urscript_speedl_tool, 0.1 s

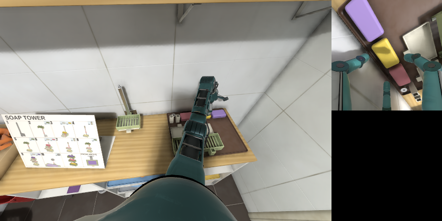R 256 584 535, -3 100 2, -80 -1 -59, 92, tips 0 -55 152, 47 27 152, -47 27 152. Base. Head 10 49. Camera 1476, 0 75 66, 100 0 0

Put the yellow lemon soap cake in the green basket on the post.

speedl(in_tool([-0.014, -0.039, 0.047, 0.04, 0.05, -0.03]), a=5)
rq_move(95)
set_thumb([0.000, 0.000, 0.000])
set_index([0.000, 0.000, 0.000])
set_middle([0.000, 0.000, 0.000])
set_base([0.000, 0.000, 0.00])
set_head([0.00, 0.00])
